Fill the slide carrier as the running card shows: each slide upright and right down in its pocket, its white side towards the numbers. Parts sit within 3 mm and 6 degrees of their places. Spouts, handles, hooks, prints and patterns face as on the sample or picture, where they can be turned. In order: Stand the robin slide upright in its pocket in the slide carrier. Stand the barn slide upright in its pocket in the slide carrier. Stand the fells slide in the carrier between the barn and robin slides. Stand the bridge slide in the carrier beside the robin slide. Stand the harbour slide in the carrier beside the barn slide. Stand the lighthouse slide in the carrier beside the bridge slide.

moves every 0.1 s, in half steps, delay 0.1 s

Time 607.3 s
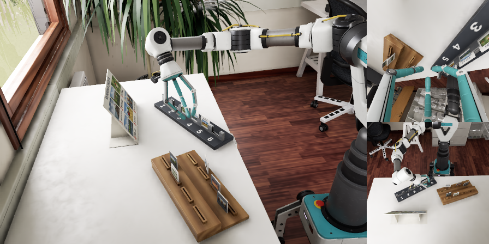C535 R499657489534581452582500557026t500480699i516509700m483510699e556613558

R468498362496506498500
R468498364496506498500
R469498370496506498500
R474500384496506498500
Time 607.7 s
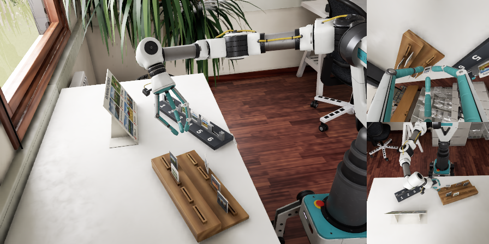C535 R493657466534579449584499555026t500480699i517509700m483510699e549612540

R477498403496506498500
R484498429
R491498453498504500500
R497498476
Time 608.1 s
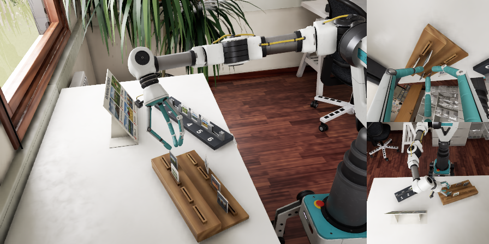C535 R488657449534578447585499552026t500480699i517509700m483510699e546610523

R501498490
hold
hold
hold
R504504500500502502500
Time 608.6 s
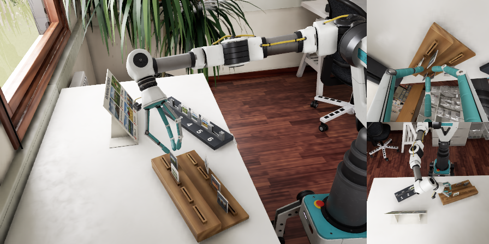C535 R487657446533577446586499552026t500480699i517509700m483510699e545609521

R504510502
R504522502500502502500
R504530500
R504534498
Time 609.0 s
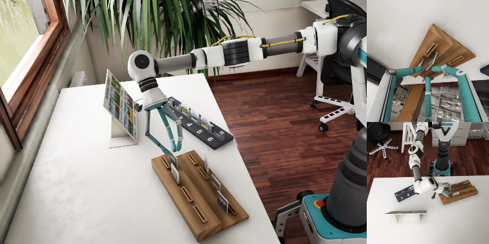C535 R487659446532578446586500551026t500480699i517509700m483510699e546611522

R504532498
R504524498
R504518500
hold
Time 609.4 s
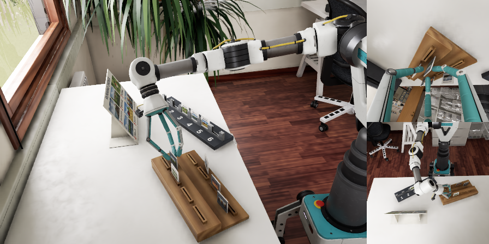C535 R487665446532578446586500551026t500480699i517509700m483510699e546614522

hold
hold
R502498498
hold
hold
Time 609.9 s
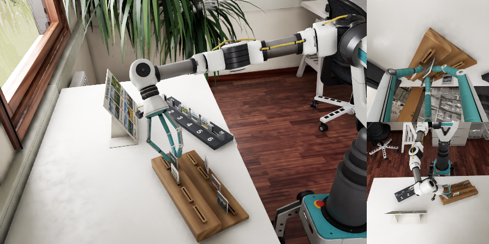C535 R487666446532578446586500551026t500480699i517509700m483510699e546614522

hold
Rt500505500i495497500m504497500
hold
Ri495497500m504498500
Rt500505500i495497500m504498500
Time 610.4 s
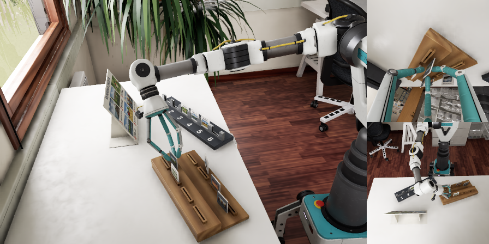C535 R487666446532578446586500551017t500485699i512507700m487507699e546614522

Ri495497500m504498500
Rt500505500i495497500m504498500
Rt500505500i495497500m504498500
Rt500505500i495497500m504498500
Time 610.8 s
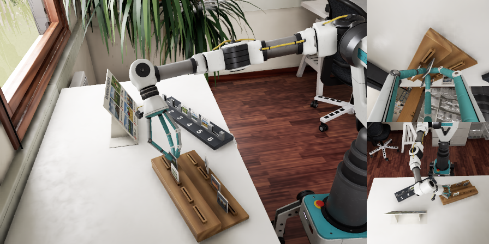C535 R487666446532578446586500551007t500489699i507504700m491505699e546614522

Rt500499500i499499499m504497500
Rm505497500
Rm505496500
Rt500508498i492495497m505496497
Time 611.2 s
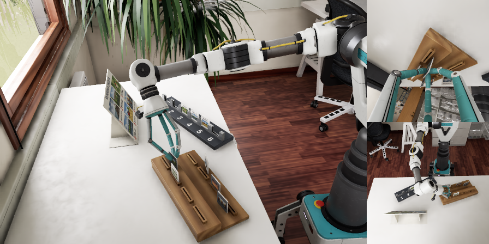C535 R487666446532578446586500551004t500489700i506503700m494504700e546614522

Rt500513496i486492495m510494494
Rt500516495i481490493m514492492
Rt500514495i483489492
hold
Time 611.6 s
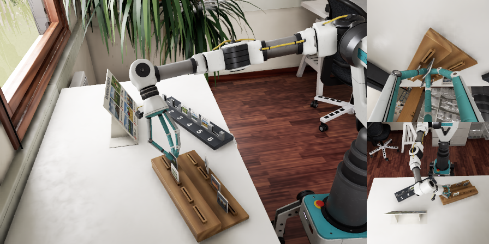C535 R487666446532578446586500551000t500492699i504503700m495503699e546614522

hold
R506490502500498506500
R506480506497494512500
R505462514495486520500
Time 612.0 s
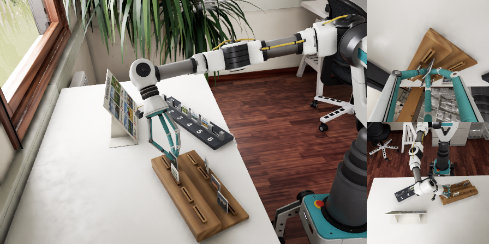C535 R487665446531578446586501551000t500492699i504503699m495503699e546614522

R505448520490480528500
R504442528490476535500
R506448534490474539500
R508464538492472542500
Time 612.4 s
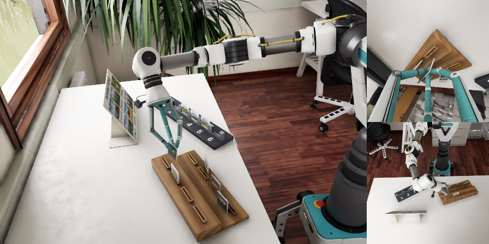C535 R487658450524580445578517560000t500492699i504503699m495503699e547613531

R508478540494472540500
R508490540496472540500
R506494542496470540500
R506496542498470540500
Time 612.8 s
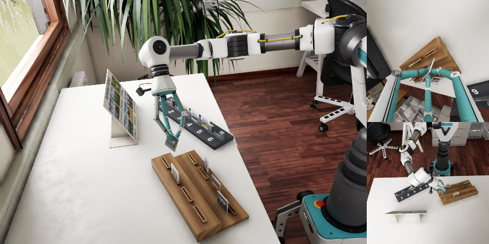C535 R487655458513583446559538571000t500492699i504503699m495503699e551613546

R506496542502470540500
R506498540504470540500t500512495i484488492
R506496540506470540500
R506498540508468538500
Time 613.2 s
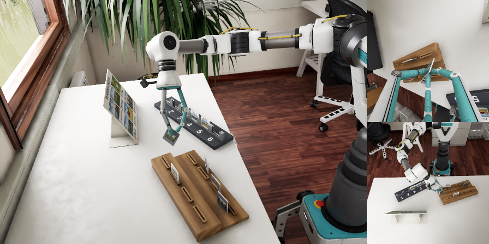C535 R487655464504585448538547579000t500492699i504503699m495503699e554614553

R506496540510468539500
R506496540512468537500
R506496540512468537500
R506496540514468535500
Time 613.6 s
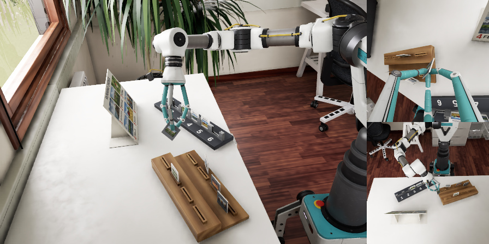C535 R487655472494588452512548587000t500492699i504503699m495503699e557613561

R506498538516468535500
R504498538518468535500
R504498538520468533500
R504496540522466531500
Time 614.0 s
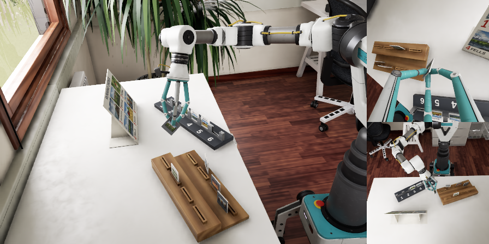C535 R487655480483590459484538591000t500492699i504503699m495503699e562611569

R504496540524466529500t500512496i484487492
R506496538525466527500
R506496538527466528500
R504496538527466526500
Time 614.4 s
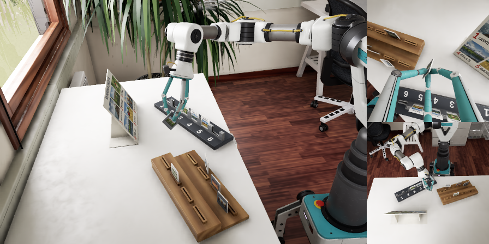C535 R487655486476591467463523590000t500492699i504502699m495503699e564609573

R504496538529466524500
R504498538529466522500
R504496538531466520500
R504496538533464518500
